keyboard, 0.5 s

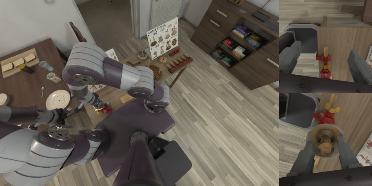R -295 651 169, -1 100 1, -90 -1 44, 46. L -460 630 56, 0 100 0, -41 0 91, 94. Base. Camera 912, 0 93 36, 100 0 0

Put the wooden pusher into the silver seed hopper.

R> d22 r49 w15 z48
